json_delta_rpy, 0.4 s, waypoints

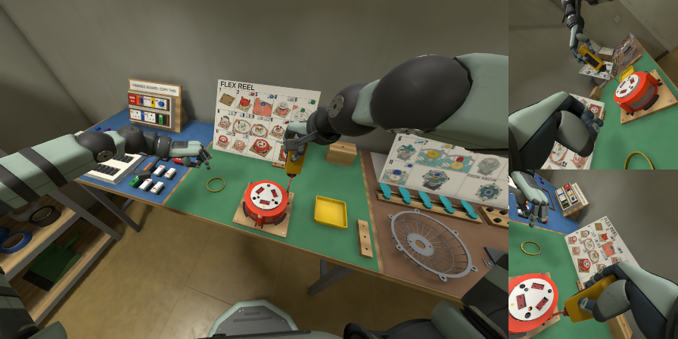R 450 -115 240, 6 7 -100, 98 18 7, 25, tips 14 23 103, 18 53 104, -1 69 106, -13 65 103. L 511 121 146, 7 -42 -91, -14 89 -42, 0, tips 17 -37 67, 15 -40 104, 5 -37 62, -9 -34 55. Base. Camera 134 -4 521, 69 -4 -72, -6 -100 0

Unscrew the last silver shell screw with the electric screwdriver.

{"right": {"position": {"x": -0.8, "y": -1.5, "z": -8.3}, "rotation": {"roll": -0.3, "pitch": 0.3, "yaw": -0.2}, "grip": 0.11, "thumb": {"thumb_x": 5.3, "thumb_y": 39.2, "thumb_z": -22.9}, "index": {"index_x": -1.5, "index_y": -20.0, "index_z": -9.8}, "middle": {"middle_x": 4.7, "middle_y": -21.9, "middle_z": -6.1}, "ring": {"ring_x": 2.3, "ring_y": -9.6, "ring_z": -1.7}}, "left": {"position": {"x": 0.2, "y": -0.8, "z": -0.3}, "rotation": {"roll": -0.7, "pitch": 0.2, "yaw": -0.3}, "thumb": {"thumb_x": 0.0, "thumb_y": -0.1, "thumb_z": -0.3}, "index": {"index_x": -0.4, "index_y": -0.8, "index_z": 0.5}, "middle": {"middle_x": -0.1, "middle_y": 0.4, "middle_z": 0.4}, "ring": {"ring_x": 0.0, "ring_y": 0.0, "ring_z": -0.1}}, "base": {"forward": -0.1, "left": 0.2, "turn_left": 0.1}}
